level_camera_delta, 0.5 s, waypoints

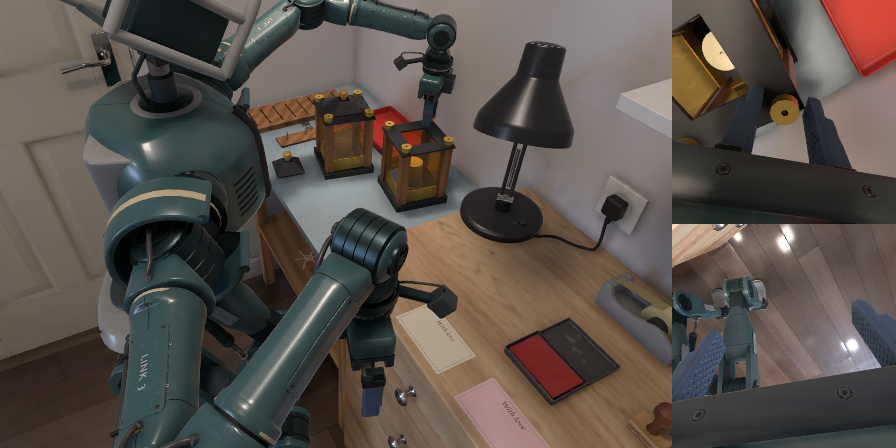R 33 564 366, 0 100 -1, 13 -1 -99, 110. L 226 637 1104, -1 100 0, 39 0 92, 36. Base. Camera 1597, 0 67 75, 100 0 0

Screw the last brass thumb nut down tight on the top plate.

R500500500501500500500 L500500500499571499482 B500500500
